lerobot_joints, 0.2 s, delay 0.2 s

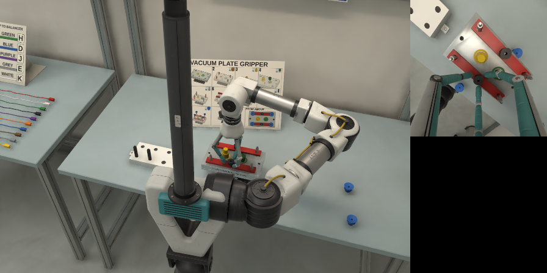R joints 94 38 -81 117 -85 99 -18, 399 -64 114, -1 0 -100, 14 -99 0, 35, tips 0 -24 200, 21 12 199, -21 12 199. Torso joints 307. Base. Camera -662 -225 1246, 71 17 -68, 22 -98 -2
{"j1.pos": 94.3, "j2.pos": 37.6, "j3.pos": -80.5, "j4.pos": 116.6, "j5.pos": -85.3, "j6.pos": 98.7, "j7.pos": -18.5, "grip.pos": 20, "thumb_x.pos": 0.0, "thumb_y.pos": -24.1, "thumb_z.pos": 199.6, "index_x.pos": 20.9, "index_y.pos": 11.6, "index_z.pos": 199.1, "middle_x.pos": -20.7, "middle_y.pos": 12.0, "middle_z.pos": 198.9, "t1.pos": 306.7, "forward.pos": 0.0, "left.pos": 0.0, "turn_left.pos": 0.0}

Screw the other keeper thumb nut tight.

{"j1.pos": 93.1, "j2.pos": 37.6, "j3.pos": -79.0, "j4.pos": 116.7, "j5.pos": -85.9, "j6.pos": 99.7, "j7.pos": -81.2, "grip.pos": 20, "thumb_x.pos": 0.0, "thumb_y.pos": -23.7, "thumb_z.pos": 199.3, "index_x.pos": 20.7, "index_y.pos": 11.4, "index_z.pos": 199.1, "middle_x.pos": -20.8, "middle_y.pos": 12.0, "middle_z.pos": 198.9, "t1.pos": 306.5, "forward.pos": 0.0, "left.pos": -0.2, "turn_left.pos": 0.0}
